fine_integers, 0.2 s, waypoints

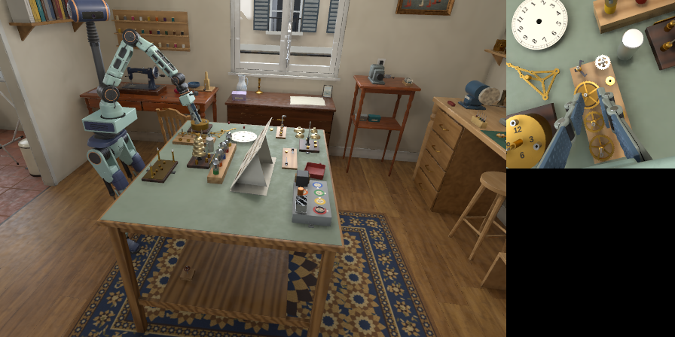R 553 114 156, 38 -1 -92, -1 -100 1, 26. Base. Camera 1183 -1716 890, -12 86 -50, 99 15 2
55300,11369,15574,30712,-82,6135,2629,0,0,0

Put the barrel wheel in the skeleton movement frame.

56413,12634,12173,30769,-62,6224,2628,-10,-9,1
